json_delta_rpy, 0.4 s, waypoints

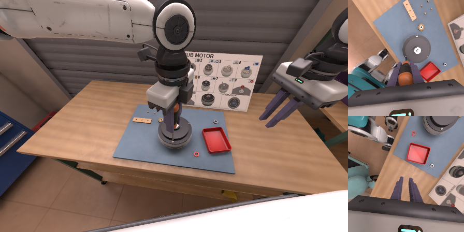R 342 -353 210, 0 1 -100, 100 7 0, 20. L 371 -41 208, 0 0 -100, 77 -63 0, 29. Base. Head -8 49. Camera 147 -11 510, 65 -9 -75, -14 -99 0

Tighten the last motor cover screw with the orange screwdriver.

{"right": {"position": {"x": -0.3, "y": -0.1, "z": -0.2}}, "left": {"position": {"x": -1.1, "y": 0.8, "z": -2.6}, "rotation": {"roll": 0.1, "pitch": -0.1, "yaw": -29.0}, "grip": 0.00}, "base": {"forward": -0.1, "left": 0.0, "turn_left": 0.0}}
